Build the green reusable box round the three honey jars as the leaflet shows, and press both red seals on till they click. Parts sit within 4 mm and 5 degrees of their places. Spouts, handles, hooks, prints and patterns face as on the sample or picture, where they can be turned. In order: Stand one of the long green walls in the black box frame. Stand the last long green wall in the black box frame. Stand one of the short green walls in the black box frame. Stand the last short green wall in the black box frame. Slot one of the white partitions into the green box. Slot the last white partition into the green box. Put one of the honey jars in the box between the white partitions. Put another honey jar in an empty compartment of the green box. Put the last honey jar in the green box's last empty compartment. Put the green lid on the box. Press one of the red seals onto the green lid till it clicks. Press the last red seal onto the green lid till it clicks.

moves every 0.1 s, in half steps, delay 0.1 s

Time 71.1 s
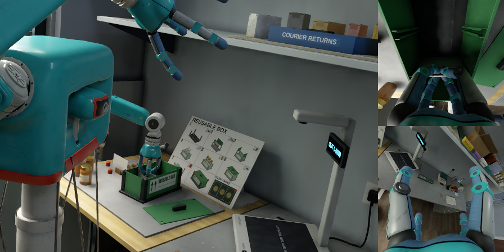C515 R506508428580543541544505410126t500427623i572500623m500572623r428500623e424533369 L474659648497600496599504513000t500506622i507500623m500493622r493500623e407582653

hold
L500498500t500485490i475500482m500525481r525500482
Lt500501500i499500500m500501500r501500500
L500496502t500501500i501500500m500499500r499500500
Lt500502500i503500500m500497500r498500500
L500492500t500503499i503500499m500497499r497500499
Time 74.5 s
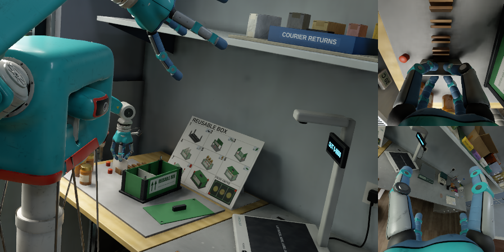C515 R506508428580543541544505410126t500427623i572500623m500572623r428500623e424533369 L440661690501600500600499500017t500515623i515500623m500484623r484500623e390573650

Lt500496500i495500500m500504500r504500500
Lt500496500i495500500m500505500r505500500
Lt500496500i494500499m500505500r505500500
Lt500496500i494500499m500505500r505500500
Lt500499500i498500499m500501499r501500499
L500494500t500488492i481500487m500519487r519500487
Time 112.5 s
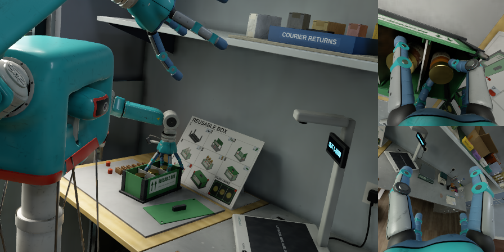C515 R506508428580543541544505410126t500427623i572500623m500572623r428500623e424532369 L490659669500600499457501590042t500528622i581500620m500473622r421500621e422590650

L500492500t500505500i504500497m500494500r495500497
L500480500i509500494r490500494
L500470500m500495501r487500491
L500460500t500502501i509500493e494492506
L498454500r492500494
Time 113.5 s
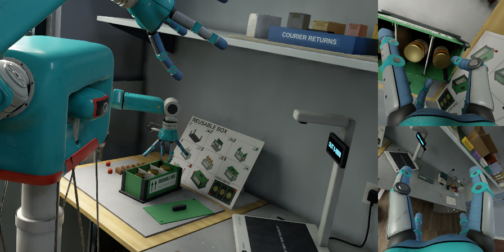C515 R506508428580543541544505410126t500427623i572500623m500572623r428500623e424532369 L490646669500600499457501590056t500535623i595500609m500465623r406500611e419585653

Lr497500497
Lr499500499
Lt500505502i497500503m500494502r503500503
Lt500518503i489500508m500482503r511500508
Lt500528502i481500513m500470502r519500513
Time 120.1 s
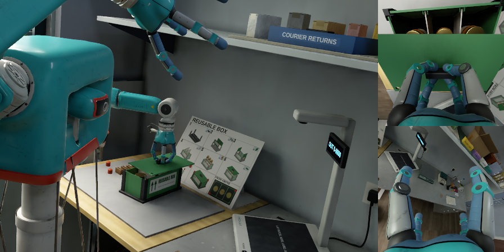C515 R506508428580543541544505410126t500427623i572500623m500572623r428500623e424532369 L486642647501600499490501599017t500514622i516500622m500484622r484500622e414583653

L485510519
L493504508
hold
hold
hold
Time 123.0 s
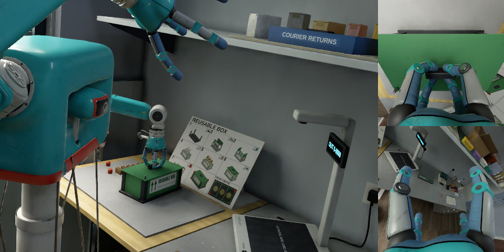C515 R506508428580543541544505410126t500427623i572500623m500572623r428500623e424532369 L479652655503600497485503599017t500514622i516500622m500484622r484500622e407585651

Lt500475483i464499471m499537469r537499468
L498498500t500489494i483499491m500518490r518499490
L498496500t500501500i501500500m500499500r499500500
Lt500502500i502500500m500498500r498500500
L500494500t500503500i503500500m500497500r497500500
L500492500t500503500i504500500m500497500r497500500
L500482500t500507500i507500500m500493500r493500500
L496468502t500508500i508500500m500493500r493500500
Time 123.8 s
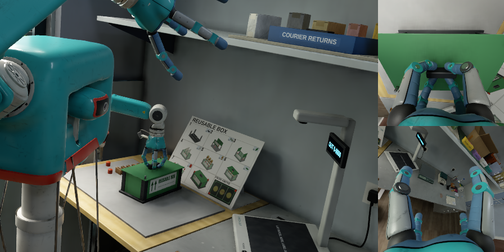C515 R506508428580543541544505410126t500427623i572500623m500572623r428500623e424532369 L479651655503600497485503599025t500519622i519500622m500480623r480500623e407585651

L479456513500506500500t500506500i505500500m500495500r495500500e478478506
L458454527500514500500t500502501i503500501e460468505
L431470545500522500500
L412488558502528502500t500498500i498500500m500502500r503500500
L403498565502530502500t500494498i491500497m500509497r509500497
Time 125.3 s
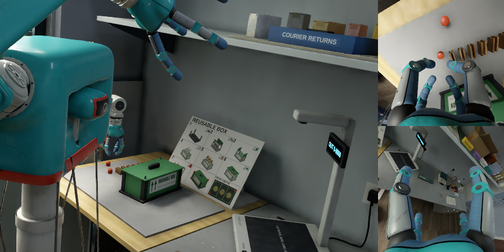C515 R506508428580543541544505410126t500427623i572500623m500572623r428500623e424533369 L430657687500600499536501593034t500523623i524500623m500477623r477500623e380578642

L500556500
L500530500
L500508500
hold
hold
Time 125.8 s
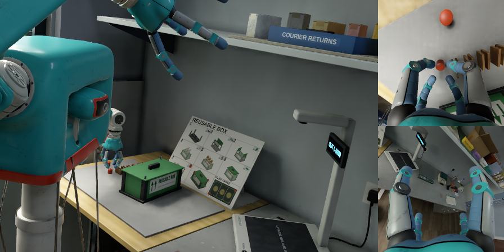C515 R506508428580543541544505410126t500427623i572500623m500572623r428500623e424533369 L430669687500600499537500593034t500523623i524500623m500476623r477500623e384584641

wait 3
L498512498
L498528496
L500530496
L498522500t500496500i496500500m500504500r504500500
L500514500t500495500i495500500m500505500r505500500
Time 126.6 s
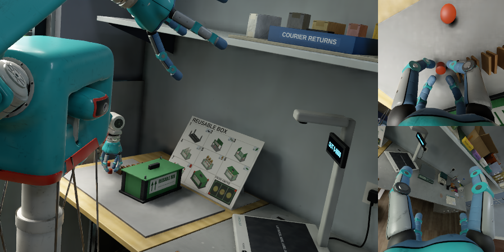C515 R506508428580543541544505410126t500427623i572500623m500572623r428500623e424533369 L430674687500600499536500593034t500523623i524500623m500476623r477500623e386586641

L500506500t500495500i495500500r505500500
L498502500t500495500i495500500m500505500r505500500
Lt500495500i495500500m500505500r505500500
Lt500495500i495500500m500505500r505500500
Lt500495500i495500500m500505500r505500500
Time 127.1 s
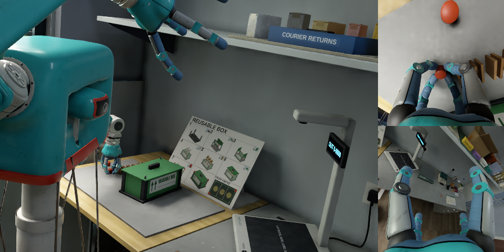C515 R506508428580543541544505410126t500427623i572500623m500572623r428500623e424533369 L430676687500600499537500593020t500516623i517500623m500483623r483500623e387588640

Lt500499500i497500500m500501500r506500500
Lt500487493i482500490m500518490r518500490
L500492500t500476483i467500474m500534474r533500474e498504496
L500466500t500469473i459500458m500541459r541500457
L500436498t500470475i460500460m500540461r539500460
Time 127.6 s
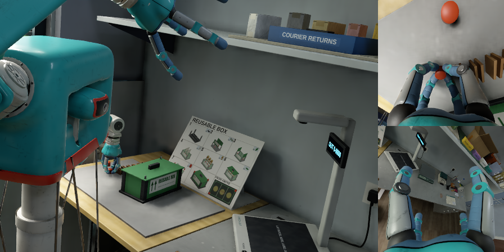C515 R506508428580543541544505410126t500427623i572500623m500572623r428500623e424533369 L430676687500600499536500593013t500513623i514500623m500486623r487500623e387588640

L500416500i461500461
L500412500i461500462
L500412500
L504414498500498500500
L522418498500492500500
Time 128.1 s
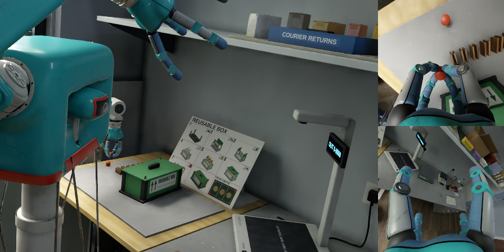C515 R506508428580543541544505410126t500427623i572500623m500572623r428500623e424532369 L430655687500600500536500593012t500512622i513500622m500486622r488500622e379576642

L546428499498486500500e515482519
L580456500498478500500e546506529
L610484498500470500500e574524537
L623496496500466500500e590530538
L623498496500466500500e596528533
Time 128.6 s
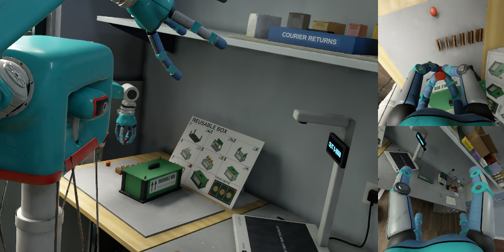C515 R505508428580543541544505410126t500427623i572500623m500572623r428500623e424533369 L447640686501600499521501598012t500512622i513500622m500486622r488500622e387573649

L618498498500466500500e601528525
L614498498500466500500
L594500499502472500500
L574502499502480500500
L542502499500488500500
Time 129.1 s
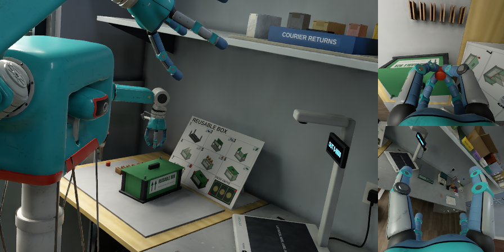C515 R506508428580543541544505410126t500427623i572500623m500572623r428500623e424533369 L478641685500600499490501600012t500512622i513500622m500486622r488500622e413580655

L516500499
L502500500500498498500
L500498500
hold
hold
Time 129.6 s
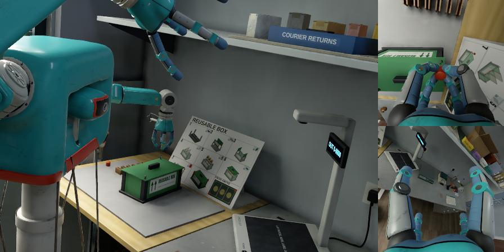C515 R506508428580543541544505410126t500427623i572500623m500572623r428500623e424532369 L484641685501600499484501599012t500512622i513500622m500486622r488500622e418581655

hold
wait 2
L500510500
L500520500
L500524500
L500524500
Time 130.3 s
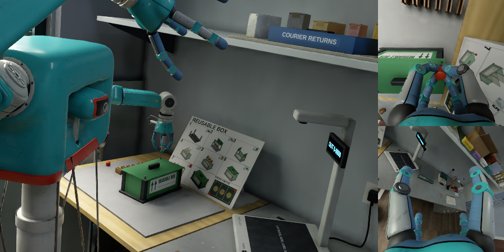C515 R506508428580543541544505410126t500427623i572500623m500572623r428500623e424532369 L484644685501600499484501599012t500512622i513500622m500486622r488500622e419582655

L498520500
L500514500
L500512500
L500510500t500472477i461499462r539499460
hold
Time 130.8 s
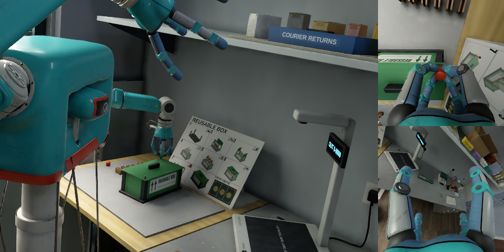C515 R506508428580543541544505410126t500427623i572500623m500572623r428500623e424532369 L484650685501600499484501599012t500512622i513500622m500486622r488500622e420584654

hold
hold
L498500502
L498506502
L498510500
L500510500
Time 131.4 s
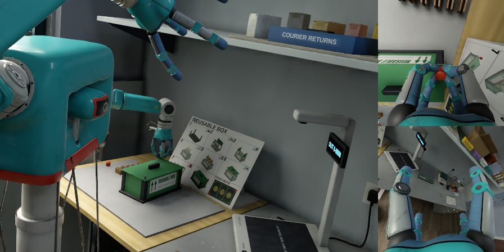C515 R506508428580543541544505410126t500427623i572500623m500572623r428500623e424532369 L484651685501600499484501599012t500512622i513500622m500486622r488500622e420585653

L500510502
L498510500
L498514500
L498518502
L498522500
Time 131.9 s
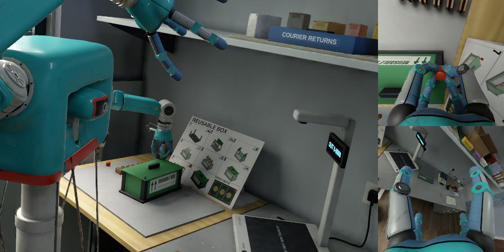C515 R505508427580543541544505410126t500427623i572500623m500572623r428500623e424532369 L484652685501600500484500599012t500512622i513500622m500486622r488500622e421585653

L498528500t500471476r538500461
L498532500
L498536502
L498540502
L504504504500500500500
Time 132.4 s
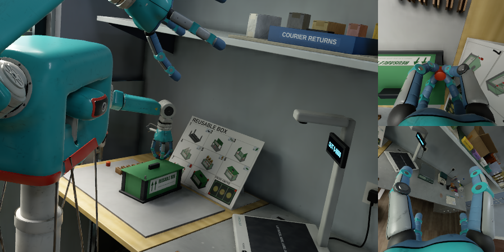C515 R505508427580543542544505410126t500427623i572500623m500572623r428500623e424533369 L484652685501600500485500599012t500511621i514500621m500486621r488500622e421586653

hold
hold
L502504504
hold
hold
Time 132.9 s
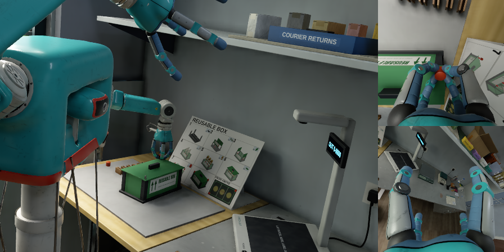C515 R505508427580543541544505410126t500427623i572500623m500572623r428500623e424533369 L484652685501600500485500599012t500511621i513500622m500486621r488500622e421585653

Lt500476482i466500472m500534472r533500471
L502502504500500500500t500490495i485500492m500516492r515500492
Lt500501500i500500501m500500501r500500501
L502500504t500502500i501500500m500499500r499500500
L502498502t500503500i502500500m500498500r497500500
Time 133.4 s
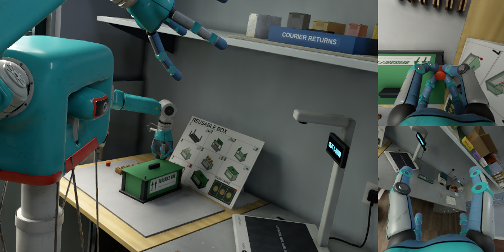C515 R505508428580543541544505410126t500427623i572500623m500572623r428500623e424532369 L484652685501600500485500599015t500513622i515500623m500485623r487500623e421585653

L500490502t500503499i503500499m500497499r497500499
L492464505500508500500t500507500i507500500m500493500r491500500
L477444510500518500500t500507501i508500500m500492500
L444454522500540500500t500506501i505500501m500493500
L411476534500564500500m500498501r497500501e431466505
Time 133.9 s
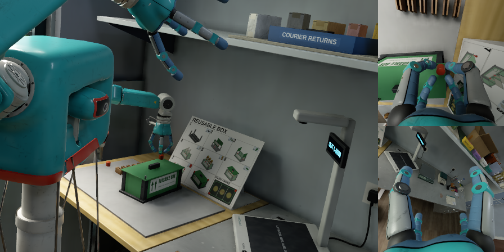C515 R506508428580543541544505410126t500427623i572500623m500572623r428500623e424532369 L481644688501600500495500600031t500521622i522500622m500477622r479500622e418581655

L397492539498576500500e428468499
L393498541498582500500e430468495
L393498543500582500500e436468494
L391498543500582500500m500501500e443472490
L391500543500582500500
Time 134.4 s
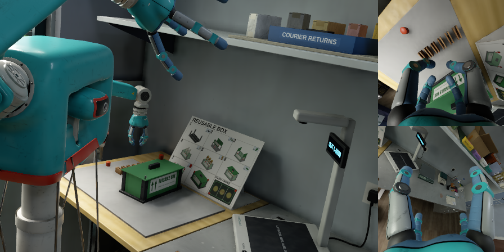C515 R506508428580543541544505410126t500427623i572500623m500572623r428500623e424533369 L452643699501600499562500578034t500523623i524500623m500476623r477500623e399572655

L393502543500582500500
L399508541500580500500
L411520536500570500500
L440546524500546502500
L475570510500522502500
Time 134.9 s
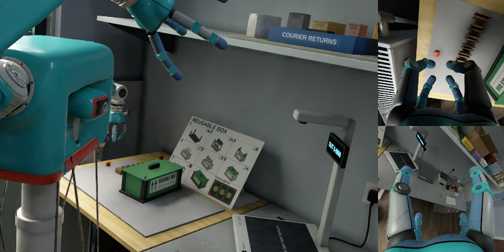C515 R506508428580543541544505410126t500427623i572500623m500572623r428500623e424532369 L425646709501600499598499521033t500523623i524500623m500476623r477500623e389567652

L494582504
L498580502e539556491
L500568500
L500554500
L500530502
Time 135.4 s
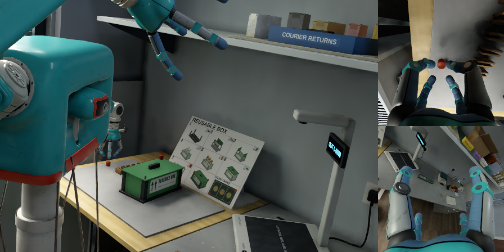C515 R506508428580543541544505410126t500427623i572500623m500572623r428500623e424533369 L424667710500600499599500515033t500523623i524500623m500476623r477500623e398580651

hold
hold
L500496498500500498500
hold
L500498500
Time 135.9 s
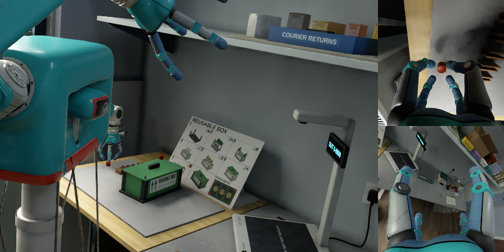C515 R506508428580543541544505410126t500427623i572500623m500572623r428500623e424532369 L424670710501600499599499515033t500523623i524500623m500476623r477500623e401582651

hold
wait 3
L498512496
L497526492
L496530494
L498524498t500497501i496500500m500505500r505500500
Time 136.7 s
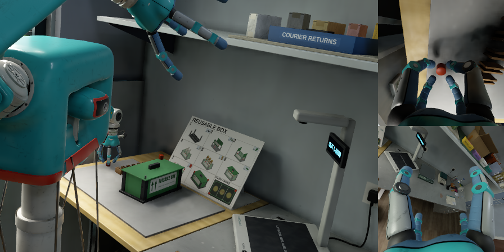C515 R506508428580543541544505410126t500427623i572500623m500572623r428500623e424532369 L423674709501600499599499515033t500523623i524500623m500476623r477500623e402584650

L500514500t500496501i495500500
L500506500t500496500i495500500m500506500r505500500
Lt500494500i495500500m500506500r506500500
Lt500494500i495500500r506500500
Lt500495500i495500500m500506500r506500500
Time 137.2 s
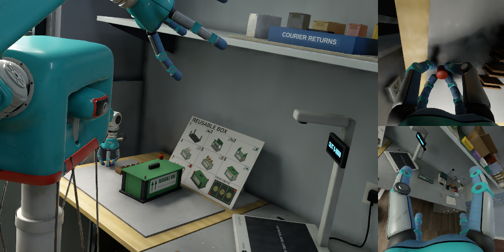C515 R505508428580543541544505410126t500427623i572500623m500572623r428500623e424532369 L423676709500600499599500515023t500517623i518500623m500481624r483500624e405586650

Lt500494500i495500500m500506500r506500500
Lt500494499i499500499m500507499r501500499
Lt500500499i500500499m500508499r501500499
Lt500501499m500509498
Lt500486493i480500490m500521489r521500489
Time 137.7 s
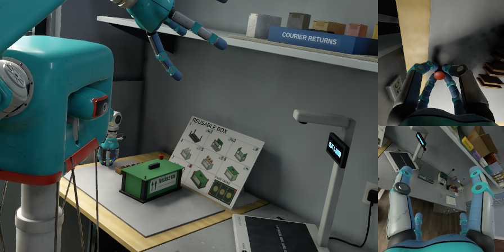C515 R505508428580543541544505410126t500427623i572500623m500572623r428500623e424532369 L422676709500600499599500515017t500513623i516500623m500482625r485500624e405586650

Lt500474483i465500475m500535473r535500473
Lt500467473i458500459m500543457r542500457
Li459500460m500542458r541500458
Lt500469474i459500461m500542460r541500459
hold
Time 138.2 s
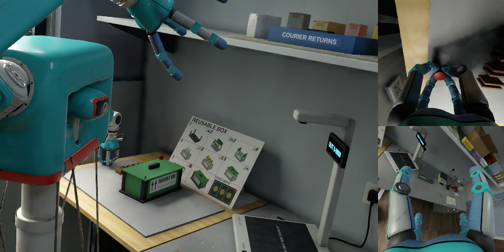C515 R505508428580543541544505410126t500427623i572500623m500572623r428500623e424533369 L423676709500600499599500515012t500510622i514500622m500485623r488500623e405586650

L506498500
L506472500
L502440500
L498420498e444454504
L498414496500500500500e448452502
L500414498e456450503
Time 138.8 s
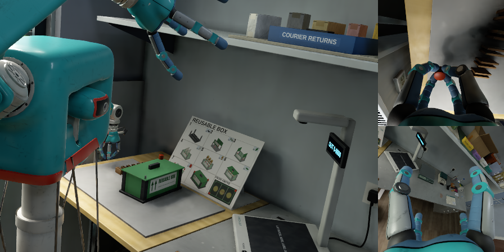C515 R506508428580543541544505410126t500427623i572500623m500572623r428500623e424532369 L423666709501600499599499515012t500510622i514500622m500485623r488500623e397579651

L502416498e464450505
L507416490500506500500e466448504
L514422475500514500500e464448500
L532448444500530500500e465472490
L550478417498544500500e468518474
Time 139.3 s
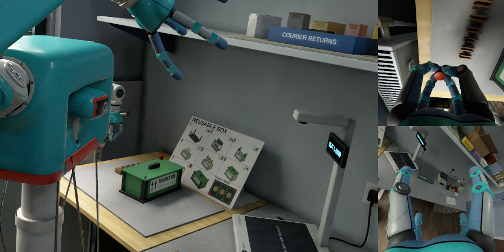C515 R506508428580543541544505410126t500427623i572500623m500572623r428500623e424532369 L425643706501600500599499510012t500510622i514500622m500485623r488500623e385565651

L559492404500550500500e476540470
L561496402500552500500e486544473
L561498400500554500500e495530484
L561498400500554500500e502512496
L561498400498552500500e510506505
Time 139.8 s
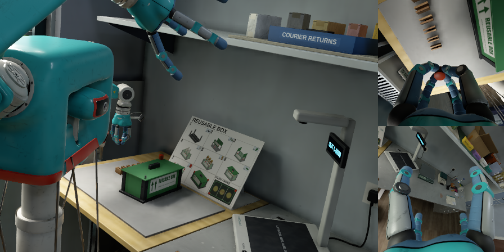C515 R506508428580543541544505410126t500427623i572500623m500572623r428500623e424532369 L440640681500600500594500465012t500510622i514500622m500485623r488500623e380572645

L561500402498552500500
L561500400498554498500
L561498400500552498500
L561498402500552500500
L561498402500552500500
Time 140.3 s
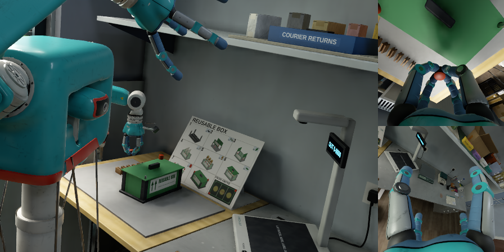C515 R506508428580543541544505410126t500427623i572500623m500572623r428500623e424532369 L457640653501600500565499424012t500510622i514500622m500485623r488500623e386573648

L559498404498552500500
L557500408498550500500i460501461m500542459r541501460
L547502423500542500500
L536502442500530500500i460501461r541501460
L520500465498516500500i460501461r541501460
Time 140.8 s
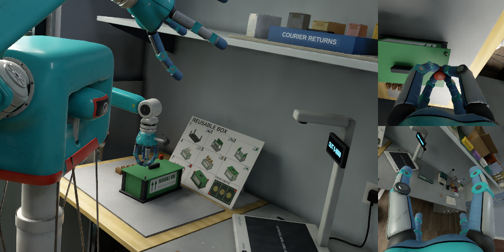C515 R506508428580543541544505410126t500427623i572500623m500572623r428500623e424532369 L473641628500600500523500403012t500510622i514500622m500485623r488500623e406577655

L507500484498508498500i460501461r541501460
Li460501462r541501460
L498498500500500500500i460501462r541501460
Li460501461r541501460
Li460501461r541501460
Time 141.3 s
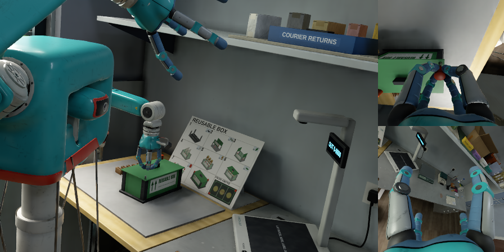C515 R506508428580543541544505410126t500427623i572500623m500572623r428500623e424532369 L475641624501600499515499401012t500510622i514500622m500485623r488500623e410579655

Li460501462r541501460
Li460501462r541501460
Li460501462r541501460
Li460502462r541501460
Li460502462r541502460
Li460502462r541502460
Li460502462r541502460
L500500500i460502462r541502460
L498510502i460502462r541502460
L494520504i460502462r541502460
L492524505i460502462r541502460
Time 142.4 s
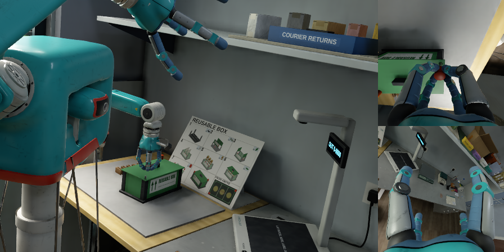C515 R506508428580543541544505410126t500427623i572500623m500572623r428500623e424532369 L475643624501600499515499401012t500510622i514500622m500485623r488500623e410579655

L494524504i460502462r541502460
L498520502i460502462r541502460
L500516500i460502462r541502460
L500514500i460502462r541502460
L500510500i460502462r541502460
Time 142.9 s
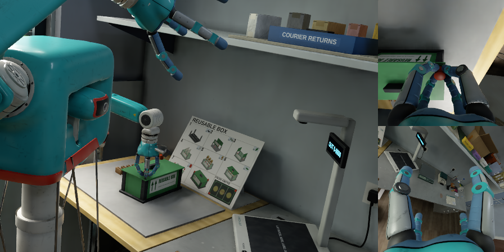C515 R506508428580543541544505410126t500427623i572500623m500572623r428500623e424532369 L474649625501600499515499401012t500510622i514500622m500485623r488500623e409581653

L500504500i460502462r541502460
Li460502462r541502461
Li460502462r541502461
Li460502462r541502461
Lt500469474i460502462r541502460
L500502500i460502462r541502460
L500508500i460502462r541502460
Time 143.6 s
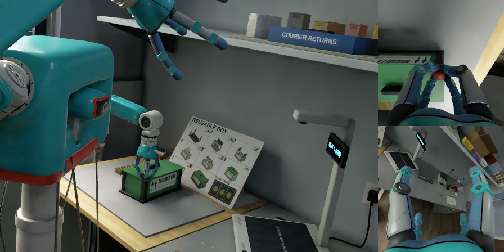C515 R506508428580543541544505410126t500427623i572500623m500572623r428500623e424532369 L474651625501600499515499401012t500510622i514500622m500485623r488500623e409582653

L500510500i460502462r541502460
L500510500i460502462r541502460
L500514502i460502462r541502460
L500518502i460502462r541502460
L500524502i459500461r541500459
